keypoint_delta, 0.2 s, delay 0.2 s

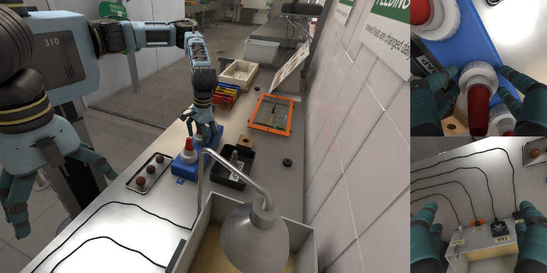R -208 271 204, 0 100 0, 61 0 79, 112, tips 19 -66 131, 19 66 131, -19 66 131, -19 -66 131. L 5 441 588, 0 100 0, -60 0 80, 57, tips 18 37 131, 19 -37 131, -19 -36 131, -19 37 131. Camera 515, 3 60 80, 100 -5 0

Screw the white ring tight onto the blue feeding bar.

R500500500500500500500500500 L500500500465499436535499565t500500500i500500500m500500500r500500500
